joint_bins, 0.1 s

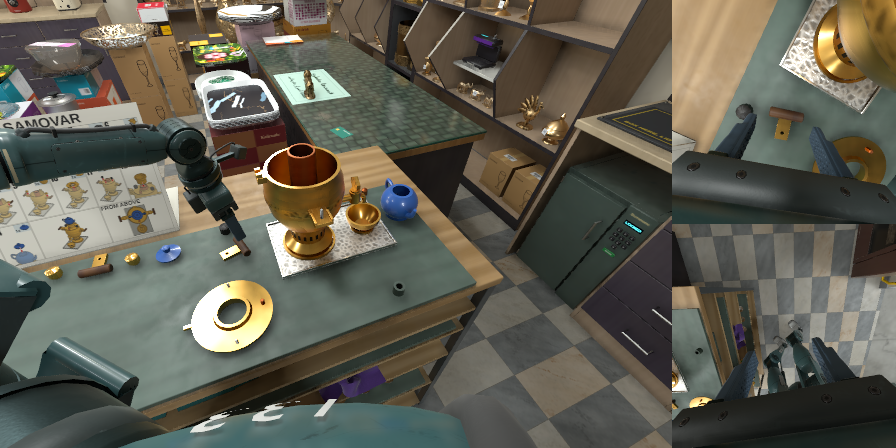R joints 135 70 -113 124 113 -98 88, 335 -288 312, -1 0 -100, -57 -82 0, 72. L joints 87 76 -103 98 88 -65 -8, 449 422 91, 15 -7 -99, -49 -87 -1, 71. Torso joints 482. Base. Head 23 44. Camera 105 32 544, 66 28 -70, 39 -92 0

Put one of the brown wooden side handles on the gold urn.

128 128 128 128 128 128 128 166 125 127 127 127 127 132 128 164 128 128 128 128 128 128
